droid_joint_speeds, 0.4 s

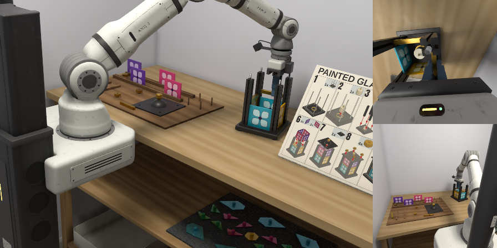R joints 22 47 71 0 62 -125, 673 -248 121, -1 0 -100, 98 22 -1, 10. Torso joints 508. Base. Camera -669 -1005 626, 70 60 -39, 67 -74 6

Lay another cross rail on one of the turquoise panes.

[0.00, 0.04, 0.01, 0.00, -0.04, 0.00, 0.77, 0.000, 0.000, 0.000, 0.000]
